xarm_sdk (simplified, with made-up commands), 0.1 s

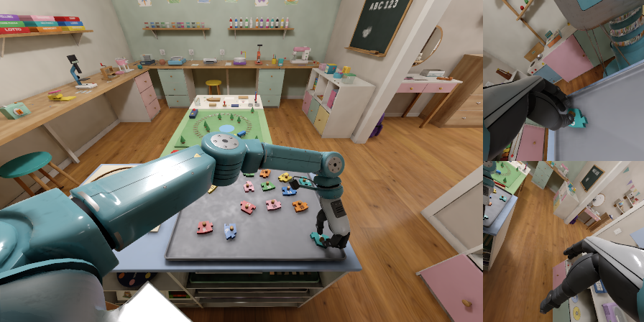R 311 -481 352, 0 0 -100, 100 0 0, 96, tips 15 -12 123, 21 106 124, 4 106 125. L 486 -65 48, 0 0 -100, 65 76 0, 14, tips 15 -33 124, 24 -62 125, 7 -62 125. Base. Head 29 41. Camera 176 42 529, 66 37 -65, 49 -87 0
right.set_servo_cartesian([311.1, -480.6, 351.7, 179.9, 0.0, 90.1])
right.set_gripper_position(850)
right.move_thumb(15.0, -12.0, 123.1)
right.move_index(21.2, 105.6, 124.2)
right.move_middle(4.0, 106.3, 125.3)
left.set_servo_cartesian([486.1, -64.7, 47.8, -179.9, -0.2, 139.5])
left.set_gripper_position(128)
left.move_thumb(14.9, -32.7, 124.1)
left.move_index(24.1, -62.0, 125.5)
left.move_middle(6.5, -62.4, 125.2)
base.move(0.0, 0.0, 0.0)
head.move(29.5, 40.7)

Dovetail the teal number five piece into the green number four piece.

left.set_servo_cartesian([486.6, -65.6, 32.8, -179.9, -0.1, 139.5])
left.set_gripper_position(70)
left.move_thumb(14.9, -35.7, 124.1)
left.move_index(24.1, -57.0, 125.5)
left.move_middle(6.5, -57.3, 125.2)
base.move(0.0, 0.1, 0.0)
